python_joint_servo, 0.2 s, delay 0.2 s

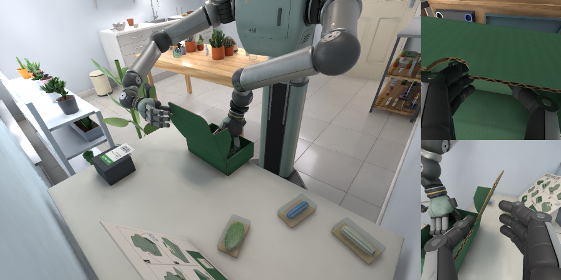R joints 66 44 -86 70 -22 65 125, 600 -94 1009, -8 99 -8, 97 10 22, 37, tips 0 -34 145, 23 21 147, 0 21 147, -23 22 147. L joints 81 23 -113 112 -56 -38 78, 468 29 825, 36 -15 -92, 10 99 -12, 50, tips 0 35 145, 23 -32 146, 0 -34 146, -23 -33 146. Torso joints 771. Base. Camera 999 487 1386, -58 -57 -58, -66 75 -9
right.servo_j([1.144, 0.760, -1.507, 1.215, -0.380, 1.137, 2.183])
right.gripper.move(0.037)
right.move_thumb(0.000, -0.034, 0.145)
right.move_index(0.023, 0.021, 0.147)
right.move_middle(0.000, 0.021, 0.147)
right.move_ring(-0.023, 0.022, 0.147)
left.servo_j([1.407, 0.396, -1.965, 1.955, -0.985, -0.668, 1.354])
left.gripper.move(0.050)
left.move_thumb(0.000, 0.035, 0.145)
left.move_index(0.023, -0.032, 0.146)
left.move_middle(0.000, -0.034, 0.146)
left.move_ring(-0.023, -0.033, 0.146)
torso.move(0.771)
base.move(0.000, 0.000, 0.000)

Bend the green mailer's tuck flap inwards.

right.servo_j([1.238, 0.860, -1.605, 1.410, -0.318, 0.947, 1.886])
right.gripper.move(0.000)
right.move_thumb(0.000, -0.006, 0.137)
right.move_index(0.023, 0.010, 0.143)
right.move_middle(0.000, 0.009, 0.143)
right.move_ring(-0.023, 0.011, 0.143)
left.servo_j([1.390, 0.413, -1.975, 1.942, -0.931, -0.665, 1.304])
left.gripper.move(0.054)
left.move_thumb(0.000, 0.038, 0.146)
left.move_index(0.023, -0.035, 0.147)
left.move_middle(0.000, -0.033, 0.146)
torso.move(0.770)
